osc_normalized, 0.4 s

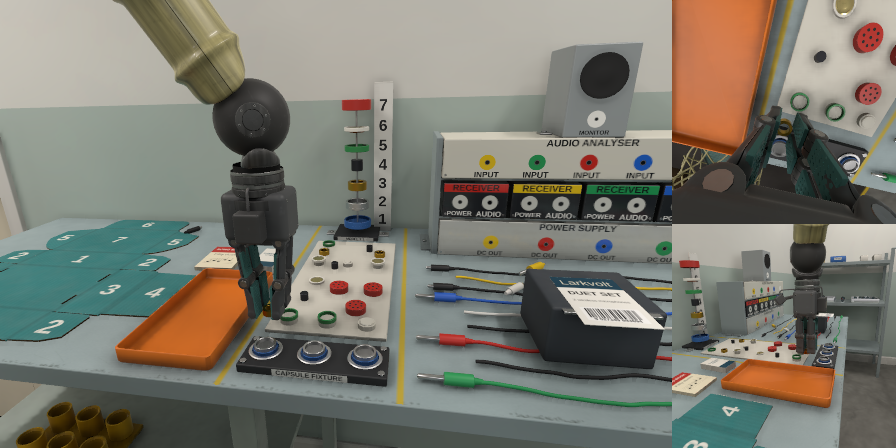R 482 -496 60, -1 -1 -100, -45 -89 1, 18. Base. Camera 5 -450 316, 91 -27 -31, -29 -96 -3

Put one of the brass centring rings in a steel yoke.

[-0.172, 0.055, -0.016, 0.000, 0.000, 0.000, 0.71, 0.000, 0.000, 0.000]
